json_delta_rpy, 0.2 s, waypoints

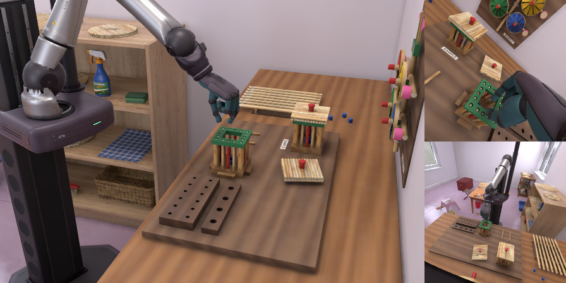R 499 269 173, 0 0 -100, 89 46 0, 7, tips 15 31 124, 15 62 125, 7 44 74, -10 40 66, -21 39 59. Base. Camera 1224 -633 684, -58 68 -45, 76 65 0

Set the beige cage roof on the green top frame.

{"arm": {"position": {"x": 0.1, "y": 0.2, "z": -0.1}, "grip": 0.32, "thumb": {"thumb_x": -1.0, "thumb_y": -19.0, "thumb_z": 3.0}, "index": {"index_x": -1.0, "index_y": 22.0, "index_z": 3.0}, "middle": {"middle_x": -1.0, "middle_y": 3.0, "middle_z": 22.0}, "ring": {"ring_x": 0.0, "ring_y": -2.0, "ring_z": 15.0}, "little": {"little_x": 1.0, "little_y": -2.0, "little_z": 6.0}}, "base": {"forward": -0.2, "left": 0.1, "turn_left": 0.0}}
